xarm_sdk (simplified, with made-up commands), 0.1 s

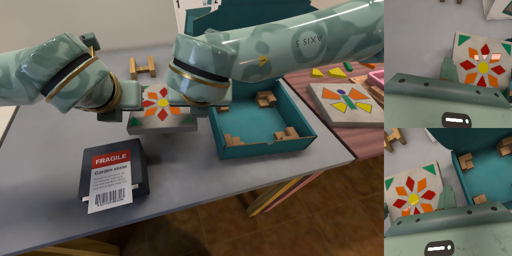R 520 -12 113, 56 -1 -83, -1 -100 1, 0. L 510 152 110, 57 2 -82, 2 -100 -1, 0. Base. Head 0 52. Camera 215 3 408, 61 0 -79, 0 -100 0
right.set_servo_cartesian([520.0, -11.8, 112.6, 179.4, -34.4, -0.3])
right.set_gripper_position(0)
left.set_servo_cartesian([510.4, 151.9, 110.3, -179.6, -34.7, 0.9])
left.set_gripper_position(0)
base.move(0.0, 0.0, 0.0)
head.move(0.1, 52.0)

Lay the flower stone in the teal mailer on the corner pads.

right.set_servo_cartesian([518.4, -1.9, 116.6, 181.8, -35.1, 0.0])
right.set_gripper_position(3)
left.set_servo_cartesian([509.4, 138.7, 114.1, -181.3, -35.2, -0.1])
left.set_gripper_position(4)
base.move(-3.0, -27.0, 0.9)
